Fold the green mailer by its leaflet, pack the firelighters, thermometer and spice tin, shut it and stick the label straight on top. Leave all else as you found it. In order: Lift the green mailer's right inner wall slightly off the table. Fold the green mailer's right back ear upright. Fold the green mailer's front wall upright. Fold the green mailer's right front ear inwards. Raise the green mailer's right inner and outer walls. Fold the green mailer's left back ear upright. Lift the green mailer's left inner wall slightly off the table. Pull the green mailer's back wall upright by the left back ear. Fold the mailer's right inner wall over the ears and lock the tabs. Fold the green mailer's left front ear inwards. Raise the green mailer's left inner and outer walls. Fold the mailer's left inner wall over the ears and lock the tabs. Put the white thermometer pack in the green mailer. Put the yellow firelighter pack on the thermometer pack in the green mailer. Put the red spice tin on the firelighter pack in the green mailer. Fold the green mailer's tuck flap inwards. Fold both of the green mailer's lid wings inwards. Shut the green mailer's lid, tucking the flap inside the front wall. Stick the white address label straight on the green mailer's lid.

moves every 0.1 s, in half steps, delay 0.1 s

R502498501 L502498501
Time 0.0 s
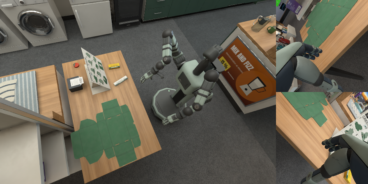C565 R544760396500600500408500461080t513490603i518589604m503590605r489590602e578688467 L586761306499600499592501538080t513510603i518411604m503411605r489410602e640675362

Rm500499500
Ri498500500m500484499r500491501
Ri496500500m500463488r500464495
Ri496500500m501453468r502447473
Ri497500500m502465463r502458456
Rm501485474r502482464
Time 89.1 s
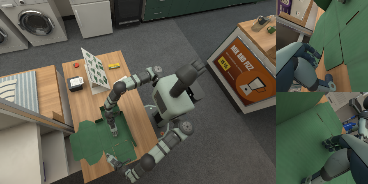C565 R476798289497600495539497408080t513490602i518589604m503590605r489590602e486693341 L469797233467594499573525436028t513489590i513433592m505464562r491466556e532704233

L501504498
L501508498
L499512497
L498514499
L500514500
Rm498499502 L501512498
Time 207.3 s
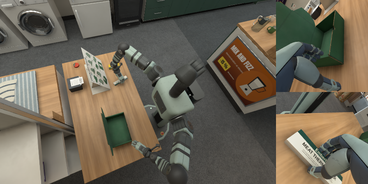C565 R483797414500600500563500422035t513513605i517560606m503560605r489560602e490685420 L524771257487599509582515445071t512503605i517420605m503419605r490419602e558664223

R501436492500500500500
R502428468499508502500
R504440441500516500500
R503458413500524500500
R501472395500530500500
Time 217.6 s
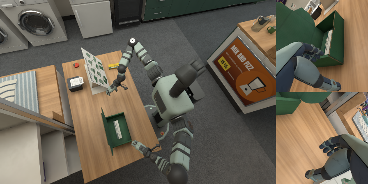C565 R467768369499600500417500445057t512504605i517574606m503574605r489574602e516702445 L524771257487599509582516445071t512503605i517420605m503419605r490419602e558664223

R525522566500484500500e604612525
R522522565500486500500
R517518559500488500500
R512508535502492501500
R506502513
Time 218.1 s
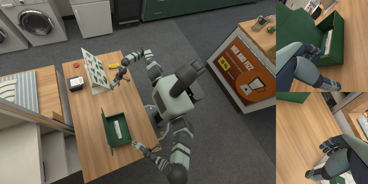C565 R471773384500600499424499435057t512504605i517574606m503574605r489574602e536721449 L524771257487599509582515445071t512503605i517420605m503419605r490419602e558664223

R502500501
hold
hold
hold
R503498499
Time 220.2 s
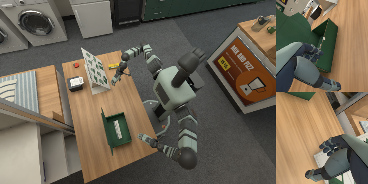C565 R473774395500600500432500427057t512504605i517574606m503574605r489574602e533722464 L537771273486599508587515453071t512503605i517420605m503419605r490419602e572664240

B471460530
B469457532
B468455534
B466452536
B464450538
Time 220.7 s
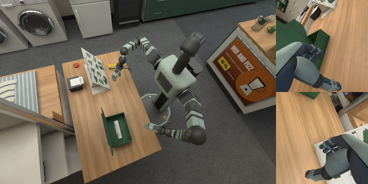C565 R473774409500600500441500420057t512504605i517574606m503574605r489574602e525721483 L551771295486599506592516464071t512503605i517420605m503419605r490419602e589664265

B462447540
B461445541
B460443542
B459442544
B458440545
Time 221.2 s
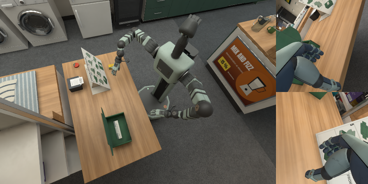C565 R470774427500600500455500411057t512504605i517574606m503574605r489574602e507721511 L566771328485599503597516480071t512503605i517420605m503419605r490419602e610664309

B457439545
B457438546
B456436548
B456437547
B455437547
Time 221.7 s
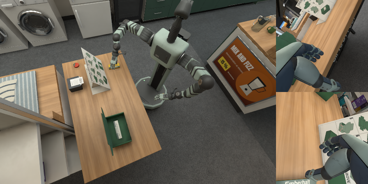C565 R463774446500600500471500404057t512504605i517574606m503574605r489574602e486721534 L575771364484599501599516496071t512503605i517420605m503419605r490419602e621664353

B455437547
B456438547
B456437547
B457438546
B457439545
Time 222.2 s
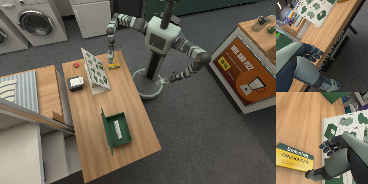C565 R454774463500600500488500401057t512504605i517574606m503574605r489574602e461721554 L578771402485599498598516513071t512503605i517420605m503419605r490419602e626664399

B458440545
B458441545
B460443543
B461445541
B462446540
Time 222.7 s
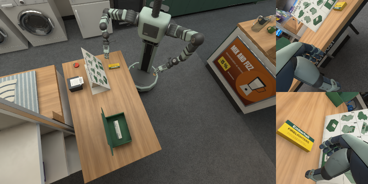C565 R444774476500600500502500400057t512504605i517574606m503574605r489574602e440721566 L575771433485599496595515527071t512503605i517420605m503419605r490419602e624664433

B463448539
B465451537
B467454534
B469457532
B471460530
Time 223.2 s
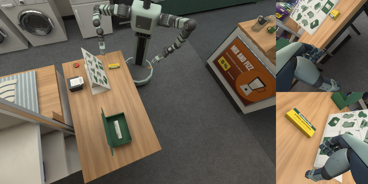C565 R432774487500600500516500401057t512504605i517574606m503574605r489574602e416721575 L568771462486599494590515540071t512503605i517420605m503419605r490419602e616664469

B473463528
B475466526
B478470523
B480473521
B483477518
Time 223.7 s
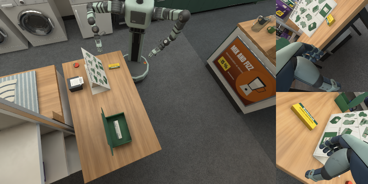C565 R424774493500600500525500403057t512504605i517574606m503574605r489574602e398721580 L561771482487599492586515549071t512503605i517420605m503419605r490419602e608664495

B485480515
B488484512
B490487510
B493491507
B496495504
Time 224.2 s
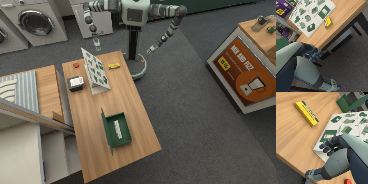C565 R419774496500600500530500405057t512504605i517574606m503574605r489574602e388721582 L557771491487599492584515553071t512503605i517420605m503419605r490419602e603664508

B499496501
B500489500
B499475500
B498460500
B497450500
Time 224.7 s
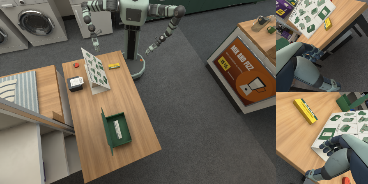C565 R414773497499600500530500405057t512504605i517574606m503574605r489574602e383721582 L552772492486599492583516553071t512503605i517420605m503419605r490419602e597664510

B497446500
B498448500
B498454500
B499466500
B499481500
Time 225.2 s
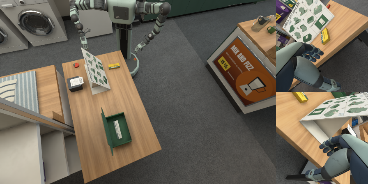C565 R385774499500600500530500405057t512504605i517574606m503574605r489574602e356721585 L523771495487599492583515553071t512503605i517420605m503419605r490419602e571664512

hold
hold
hold
hold
hold
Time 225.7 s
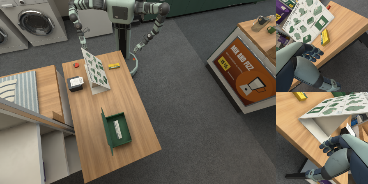C565 R384774500499600500530500405057t512504605i517574606m503574605r489574602e351721585 L523771495487599492583516553071t512503605i517420605m503419605r490419602e567664513

hold
hold
hold
hold
R488500471t501496500i500504500m500505500r500505500 L475502486503484499500t500503500i500496500m500497500r500496500
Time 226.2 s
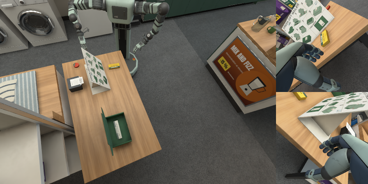C565 R383774500500600500530500405057t512504605i517574606m503574605r489574602e352721585 L521771495487599492583515553071t512503605i517420605m503419605r490419602e566664512

R473502439t501492500i500508500m500508500r500508500 L445504465505468498500t500506499i500493500m500493500r500493500
R460502413500502500500t500489499i500508500m500510500r500511500 L421506451506454496500t501506499i500493499m500493500r500493500
R452504403t500489498i500507499m500511500r500510500 L413506444506448496500
R454500410i500507499 L416504451505450498500e368482464
R460498423497502501500i500506499r500504500 L426504458504456500500t500501500e377480483
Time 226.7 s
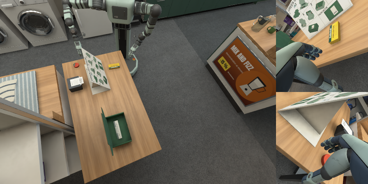C565 R374775478500600501530501404080t513491603i518586605m503588605r489588602e346701563 L503773483493600493558510581080t513510604i517412604m503412605r490411603e542662502

R465498430t500498500 L436502461504458500500r500499500e383482496
R467498431 L438502460503458497500e387490502
R468496425 L434502456503458497500e398504502
R470500430500502500500 L427504451505454498500e402520504
R474500440 L421504445505448498500e398530507
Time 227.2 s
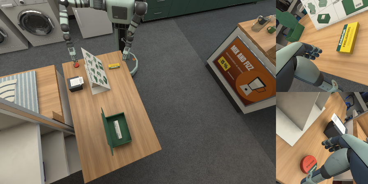C565 R365775459500600500529500404080t512489603i518588605m503589605r489590602e352688541 L484774471496600495525506597080t513510603i517411604m503411605r490410603e514662501

R483498461 L413504442506442496500e415550496
R493496484 L409504442506442496500e439572484
L421504449505448498500e451582483
L440502461503460499500e457574489
L465500475501474498500e468548498
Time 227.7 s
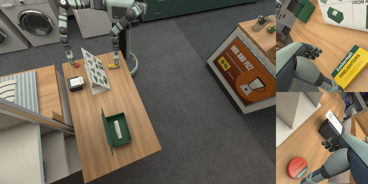C565 R362776453500600500528500404080t512489603i518588605m503589605r489590602e354688536 L462776457499600500478500598080t513510603i517411604m503411605r490410603e498678499

Le483526500
L501498498
hold
hold
hold
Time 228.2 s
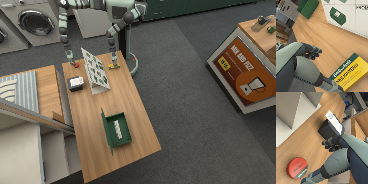C565 R363775453500600500528500404080t512489603i518588605m503589605r489590602e354688536 L461776456500600500474500596080t513510603i517411604m503411605r490410603e496681499

R502516505 L500516504e498522495
R501536507499500502500 L499536508500498500500e500544489
R501550509 L497552512e501564486
R503556510 L496556509e506574485
R503560508 L499560508e506570491
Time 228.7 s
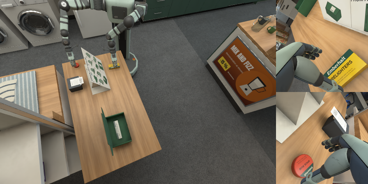C565 R362784454500600500528500404080t512489603i518588605m503589605r489590602e355691534 L460784457500600500473500596080t513510603i517411604m503411605r490410603e496688497

R502558505 L500558504
R500548504 L500548504e503556497
R501534503 L501534503
R503516503 L504520501
hold
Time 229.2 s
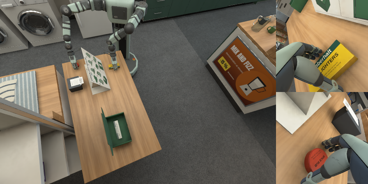C565 R363797455500600500528500404080t513489603i518588605m503589605r489590602e357699529 L459797457500600500473500596080t513510603i517411604m503411605r490410603e497704496

R501496503 L501498503499500502500
hold
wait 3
L503498503
R504496501 L503496503
hold
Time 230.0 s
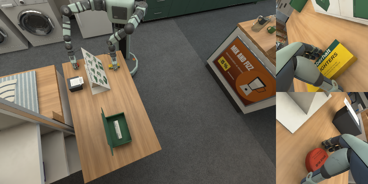C565 R363797455500600500528500404080t513489603i518588605m503589605r489590602e357699529 L459797458500600500473500596080t513510603i517411604m503411605r490410603e498704496

L504498501
hold
hold
Rt500503501i500497501m500496500r500497500 Lt500497501i500507501m500504500r500503500
Rt500505501i500495501m500495500r500495500 Lt500496501i500509501m500505500r500505500
Ri500495500m500495500 Lt500496501m500505500
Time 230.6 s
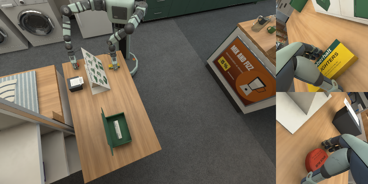C565 R363797455500600500528500404080t513492604i518585606m503586605r489587602e357699529 L459797458500600500473500596079t513508604i517418605m503415605r490413603e498704496

Rt500505501i500498500m500495500r500496500 Lt500495500i500506500m500505500r500504500
Rt500506500i500501499m500495500r500496500 Lt499494500i500505500m500505500r500504500
Ri500503498m500495500r500496500 Li500506500m500505500r500504500
Rt500504500i500503498m500495500r500496500 Lt500495500i500506500m500505500r500504500
Rt500504500i500504498m500495500r500496500 Lt500495500i500506500m500505500r500504500
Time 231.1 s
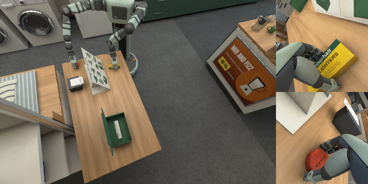C565 R363797455500600500528500404067t513500605i517579607m503579605r489581602e357699529 L459797458500600500473500596064t512501604i517426605m503421605r490419603e498704496

Rt500505500i500508498m500495500r500496500 Lt500495500i500505500m500505500r500504500
Rm500495500r500496500 Lt500495500i500505500m500505500r500504500
Rt500504500m500495500r500496500 Lt500495500i500505500m500505500r500504500
Rt500504500m500495500r500496500 Lt501500500i501500500m500505500r500504500
Rt500504500m500495500r500495500 Lm500505500r500504500
